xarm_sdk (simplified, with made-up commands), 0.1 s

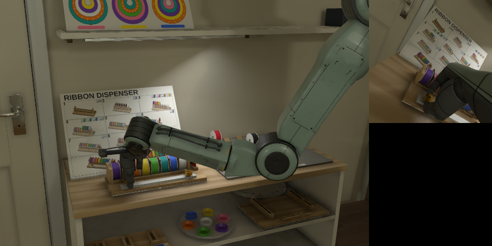R 629 294 44, 18 -9 -98, 89 -41 20, 9, tips 17 36 148, 22 76 150, 8 53 84, -13 50 76. Base. Camera -320 851 542, 74 -61 -28, -64 -77 0
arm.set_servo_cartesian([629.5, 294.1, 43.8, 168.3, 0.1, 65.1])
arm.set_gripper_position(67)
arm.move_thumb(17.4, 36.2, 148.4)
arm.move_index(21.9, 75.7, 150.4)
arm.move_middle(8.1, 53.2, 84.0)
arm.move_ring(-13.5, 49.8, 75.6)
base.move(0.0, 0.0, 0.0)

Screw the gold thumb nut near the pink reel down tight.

arm.set_servo_cartesian([629.8, 294.4, 44.1, 168.2, 0.0, 65.0])
arm.set_gripper_position(103)
arm.move_thumb(19.1, 32.1, 148.4)
arm.move_index(20.4, 79.8, 150.5)
arm.move_middle(8.0, 53.2, 84.0)
arm.move_ring(-13.5, 49.8, 75.7)
